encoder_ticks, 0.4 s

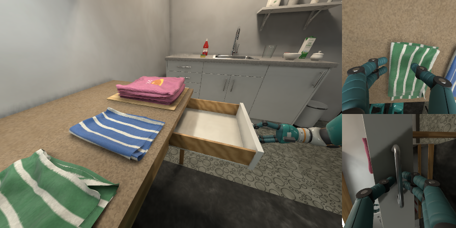R joints 0 60 -83 26 -114 -91 32, 186 -635 714, 93 29 -24, -23 -7 -97, 13, tips 0 -17 145, 12 14 146, -12 13 146. L joints 95 54 -93 94 -84 68 -8, 493 156 911, 5 -4 -100, 40 -92 5, 50, tips 0 34 145, 12 -33 147, -12 -33 147. Torso joints 487. Base. Head -46 32. Camera 171 -64 1066, 60 -61 -52, -72 -70 0
2048,2733,1106,2339,748,1017,2412,13,0,-17,145,12,14,146,-12,13,146,3124,2657,994,3119,1089,2825,1960,50,0,34,145,12,-33,147,-12,-33,147,487,0,0,2048,1528,2407

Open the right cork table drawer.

2049,2734,1106,2341,748,1018,2411,52,0,-36,145,12,33,147,-12,33,146,3123,2657,993,3118,1089,2824,1959,50,0,34,145,12,-33,147,-12,-33,147,487,0,0,2048,1529,2407
